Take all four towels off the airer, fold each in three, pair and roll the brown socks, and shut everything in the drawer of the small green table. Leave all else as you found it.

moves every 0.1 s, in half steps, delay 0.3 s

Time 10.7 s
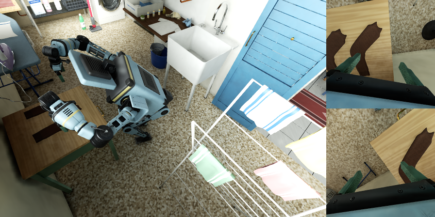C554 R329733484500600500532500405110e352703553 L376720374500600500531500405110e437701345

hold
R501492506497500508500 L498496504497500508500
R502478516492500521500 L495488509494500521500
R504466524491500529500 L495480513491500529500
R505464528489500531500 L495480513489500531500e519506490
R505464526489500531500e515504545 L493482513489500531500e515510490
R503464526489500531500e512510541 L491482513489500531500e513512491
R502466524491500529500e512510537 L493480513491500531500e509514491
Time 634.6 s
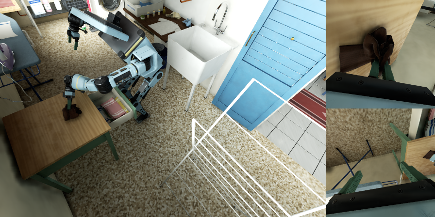C554 R330712553467591474563500423110e333692637 L348760426499560420527423442010e418706442

hold
hold
hold
L500498500
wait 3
L500502498500498498500
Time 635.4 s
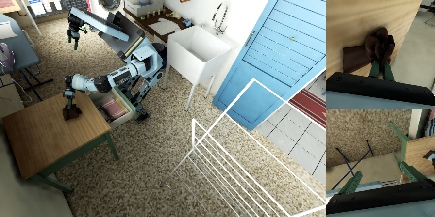C554 R330712553467591474563500423110e333692637 L348761426499558418525421444010e417707444

L500506496500496496500
L502508498497496494500
L502508498497496494500
L500508498497496494500
L500508498500494496500
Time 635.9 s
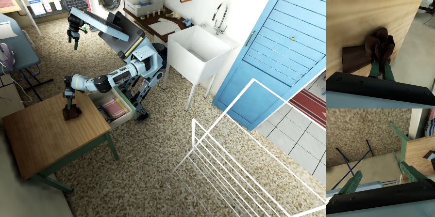C554 R330712553467591474563500423110e333692637 L348761426502558418525421444010e416707445

L500506498500496498500
hold
hold
hold
L502498500500500500508
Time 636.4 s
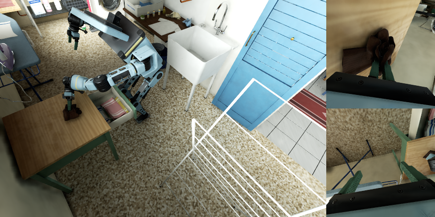C554 R330712553467591474563500423110e333692637 L348763425507557418524419446010e414709449

L502498498500500500510
L502498498500500500506
L500498498500500500506
L500496500
L500496500
L501492506
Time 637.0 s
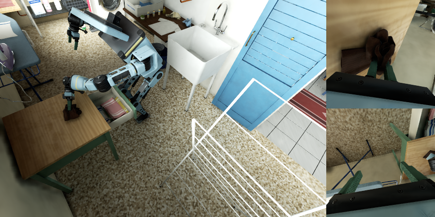C554 R330712553467591474563500423110e333692637 L348763425507557418524419446020e415709448

L499490514
L498488520
L498486520e493486507
L498486518
L500486518
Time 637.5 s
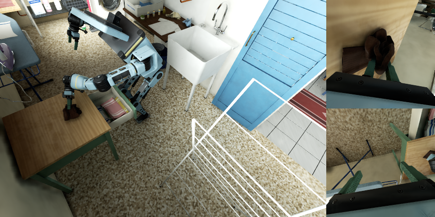C554 R330712553467591474563500423110e333692637 L348761427507557418524419446027e414708448

L500488520
L498486518502500500506
L496478517510500503500
L495470513519500508512
L497464510525500511500
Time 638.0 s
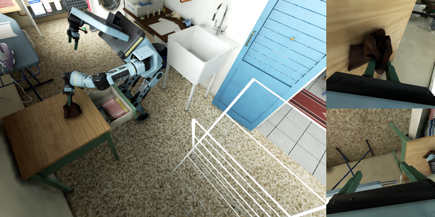C554 R330712553467591474563500423110e333692637 L348757432507557418524419446027e413705450

L497464512525500511506
L497466512525500511500
L495468513523500512500
L497480506515500507500
L500494502
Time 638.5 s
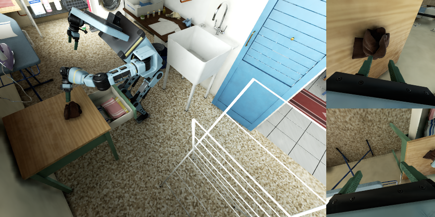C554 R330712553467591473563500423110e333692637 L347749436501572430530433432045e416700444

hold
L500500500500500500500
hold
hold
hold
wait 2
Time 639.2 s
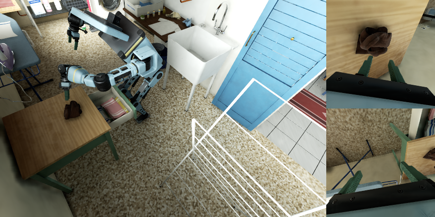C554 R330712553467591474563500423110e333692637 L346745437498578437533441426045e418698441

hold
L494506505512502501497
L489512509524506499496
L487514511530506499500
L487514511530506499500
L487512511530508499500
L487512511530508499496
L487512513530506501500e502504498
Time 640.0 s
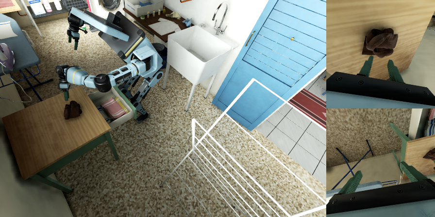C554 R330712553467591474563500423110e333692637 L344747439496587452529455416041e419700441

L487512513528506501500
L487510511528508499500
L487512513530508499497
L489512513530506499500
L489512511526506499500
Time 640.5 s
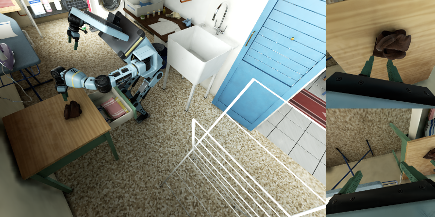C554 R330712553467591474563500423110e333692637 L341751442495597477523479405037e419701440

L493516507516504500500
L498526502
L502530500
L502530498
L502530498
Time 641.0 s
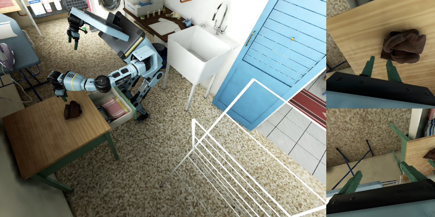C554 R330712553467591474563500423110e333692637 L338754445495600499518500402034e418704443

L502532498
L500530498
L500526498
L503518494
L503508488
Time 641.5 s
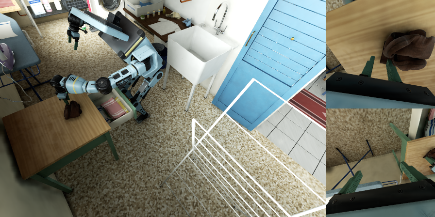C554 R330712553467591474563500423110e333692637 L338763445495600499518500402034e419709443

L502502484
L503502486
L503502486
L503504486
L502504484
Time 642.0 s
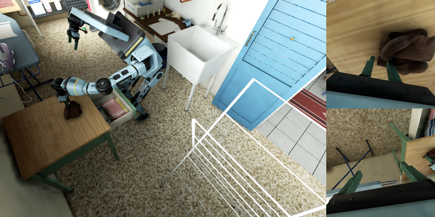C554 R330712553467591474563500423110e333692637 L339766442495600499518500402034e419711443

L503502486
L503500492
hold
hold
hold
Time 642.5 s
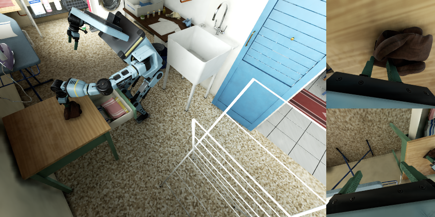C554 R330712553467591474563500423110e333692637 L340767438495600499518500402034e420711442

L498502500
L498502498
L496504496
L495504494500502500500
L496504496
L498504496
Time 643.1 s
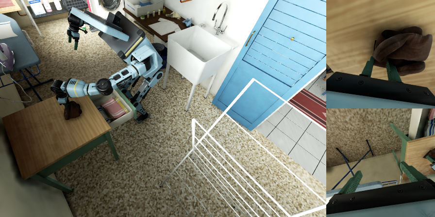C554 R330712553467591474563500423110e333692637 L339767438495600499518500402034e420711442

L498508500
L500510500
L500510500
L500510500
L500510500
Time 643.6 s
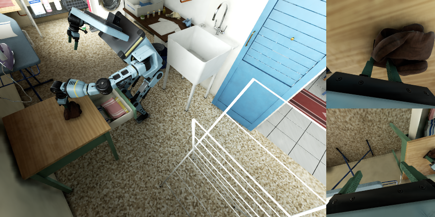C554 R330712553467591474563500423110e333692637 L339769437495600499517500401034e418711444

L500510500
L500510500
L500510500
L500500500
hold
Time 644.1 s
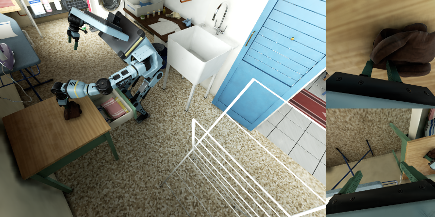C554 R330712553467591474563500423110e333692637 L339771437495600499517500401034e418712444

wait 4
L500502500
L500504500
L500506500
hold
L500506500
hold
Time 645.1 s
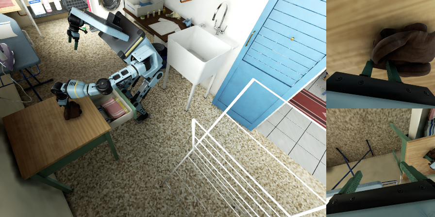C554 R330712553467591473563500423110e333692637 L339771437495600499517500401034e418712444

L500508500500500500496
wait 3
L500506500500500500497
hold
L500508500500500500497
hold
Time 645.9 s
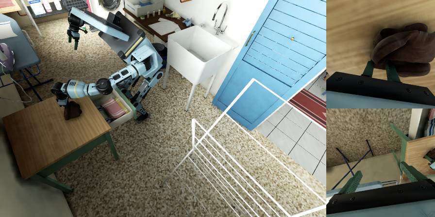C554 R330712553467591473563500423110e333692637 L338771437495600499517500401030e418712445

hold
hold
L502506500500500498497
L502508500500500498496
L500508500500500500500
hold
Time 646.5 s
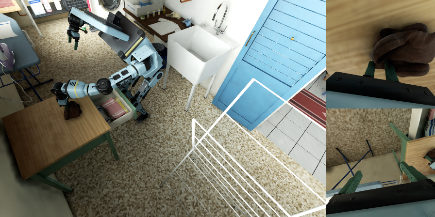C554 R330712553467591473563500423110e333692637 L338771437494600499517500401025e418712445

L500508500500500500497
L500506500500500500509
hold
L500508500
hold
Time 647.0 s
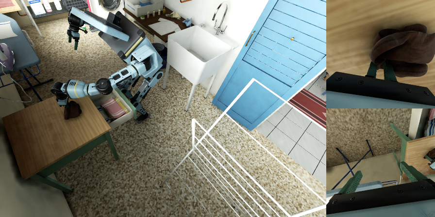C554 R330712553467591473563500423110e333692637 L338771437495600499517500401018e418712445

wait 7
L502506500
hold
L500508500
hold
hold
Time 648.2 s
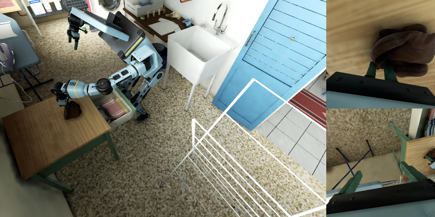C554 R330712553467591474563500423110e333692637 L339771437495600499517500401020e418712444

hold
hold
hold
hold
hold
L500506500
hold
L500508500
hold
hold
hold
hold
hold
L500506500
hold
hold
L500508500
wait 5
L500506500
hold
hold
L500508500
hold
hold
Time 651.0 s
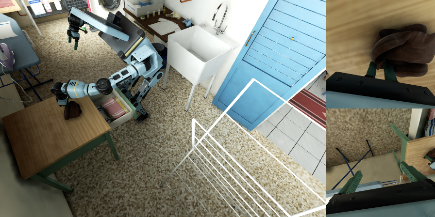C554 R330712553467591473563500423110e333692637 L338771437495600499517500401020e418712445

hold
hold
hold
L500506500
hold
L500508500500500500496
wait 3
L502506500500500500495
hold
L500508498500500498497
hold
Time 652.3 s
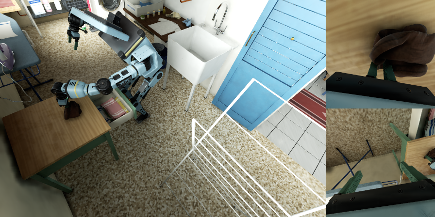C554 R330712553467591473563500423110e333692637 L338771437495600499517500401016e418712445

L500508500500500500497
hold
L502508498
hold
L502508498500500500497
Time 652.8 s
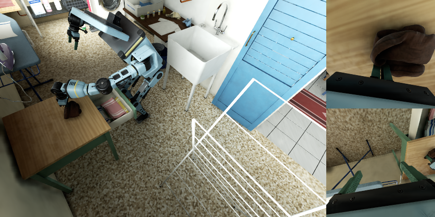C554 R330712553467591473563500423110e333692637 L338771437495600499517500401004e418712445

hold
hold
L502508498500500498504
hold
hold
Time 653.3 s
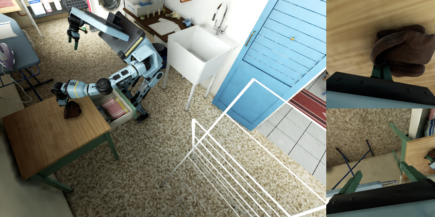C554 R330712553467591473563500423110e333692637 L338771437494600499517500401004e418712445

hold
hold
L500490496500498502500
L501478494498496502500
L499470492498496504500
L499468494500496504500
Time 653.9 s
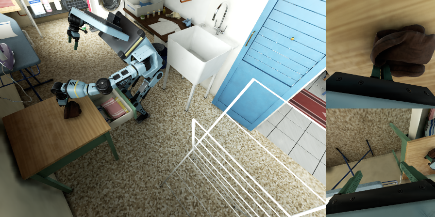C554 R330712553467591473563500423110e333692637 L338771437495600499517500401004e418712445

L499464492500496502500
L499464494500496502500
L501464490498496504500
L503464486499494506500
L502462484499494508500
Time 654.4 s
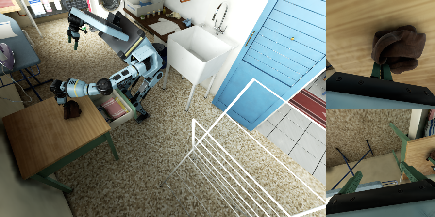C554 R330712553467591474563500423110e333692637 L338763436492600498520500402004e420710442

L503462486499494508500
L502462484497494506500
L503462486497494506500
L503462486499496508500
L502460484499496508500e514480482
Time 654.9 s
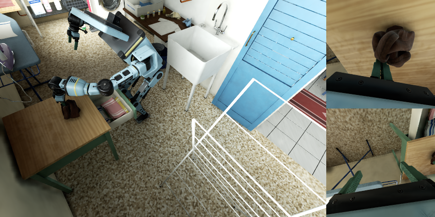C554 R330712553467591473563500423110e333692637 L339753432486599497525500403004e423706437

L502460484499494506500
L503462486499494506500
L503462486497494508500
L502462484497494508500
L503464486499494506500
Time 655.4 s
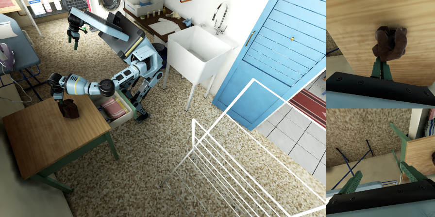C554 R330712553467591474563500423110e333692637 L340743428480598494530500405004e427702433

L505466487497494506500
L505466489497494508500
L503466490497496508500
L503466488497496506500
L505466489497494506500
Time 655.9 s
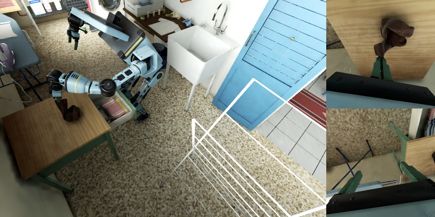C554 R330712553467591474563500423110e333692637 L341733424474596490535500406004e430699429

L505466489499494506500
L505464487499494506500
L505466487497494506500e515478490
L505466487497494508500e511484491
L503466490497494508500e509488493
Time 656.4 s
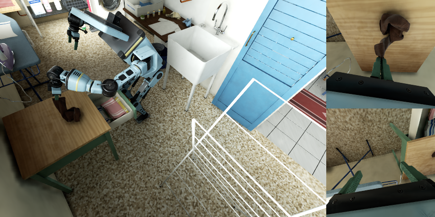C554 R330712553467591474563500423110e333692637 L342724421468594486539500408004e433696427

L503470490497496506500
L503480494
L502492498500498502500
hold
hold
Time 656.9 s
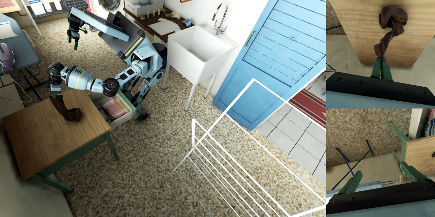C554 R330712553467591474563500423110e333693637 L343715418463591482544500410004e436692425

hold
hold
hold
hold
hold
